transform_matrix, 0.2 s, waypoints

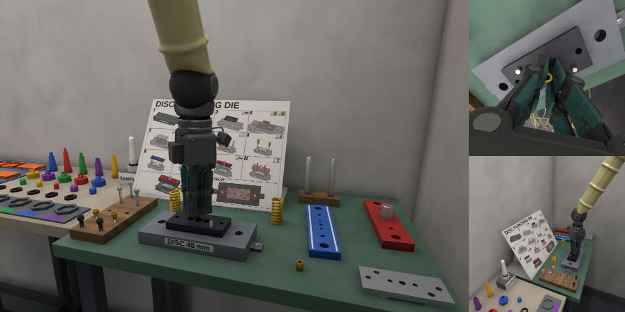R 549 -309 878, -1 1 -100, -85 -53 0, 9. Base. Camera 21 -429 1114, 97 8 -24, 8 -100 0
matrix: 0.530 -0.848 -0.006 0.549 -0.848 -0.530 0.006 -0.309 -0.008 0.002 -1.000 0.878; gripper: 0.009
base: 0.000 0.000 0.000

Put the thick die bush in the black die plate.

matrix: 0.530 -0.848 -0.006 0.552 -0.848 -0.530 0.006 -0.310 -0.008 0.002 -1.000 0.874; gripper: 0.000
